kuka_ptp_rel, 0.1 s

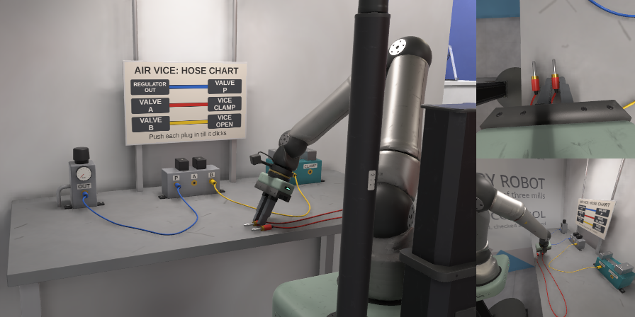R joints 58 35 67 129 -10 36 -80, 414 86 17, -3 44 -90, 100 7 0, 14. Torso joints 443. Base. Camera -667 639 438, 89 -40 -20, -41 -91 2

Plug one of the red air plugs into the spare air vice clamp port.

PTP_REL {A1 1.35, A2 -0.53, A3 1.10, A4 -0.91, A5 0.73, A6 1.57, A7 -0.25}
GRIP(0.1)
